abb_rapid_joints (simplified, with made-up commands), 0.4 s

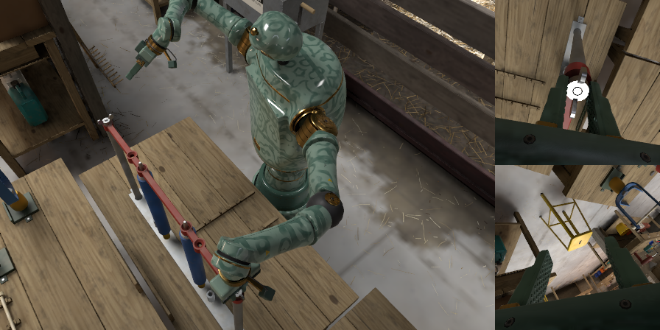R joints 125 62 -96 126 96 -95 129, 521 -270 531, 73 -5 -68, 41 83 39, 60. L joints 124 66 -97 59 146 -144 -23, 468 583 505, -1 2 -100, 95 31 0, 22. Torso joints 327. Base. Camera 568 871 1443, -23 -54 -81, -92 39 1
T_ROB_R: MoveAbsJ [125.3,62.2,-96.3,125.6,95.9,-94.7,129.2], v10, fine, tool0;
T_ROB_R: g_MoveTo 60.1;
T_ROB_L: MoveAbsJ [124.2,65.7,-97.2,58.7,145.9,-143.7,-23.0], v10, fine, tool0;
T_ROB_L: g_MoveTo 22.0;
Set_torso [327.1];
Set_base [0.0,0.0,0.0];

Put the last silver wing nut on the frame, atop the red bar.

T_ROB_R: MoveAbsJ [125.3,62.1,-96.3,125.5,95.9,-94.6,129.2], v10, fine, tool0;
T_ROB_L: MoveAbsJ [116.4,65.8,-84.6,58.5,146.0,-150.6,-66.1], v150, fine, tool0;
T_ROB_L: g_MoveTo 0.3;
Set_base [-0.1,-0.1,0.0];
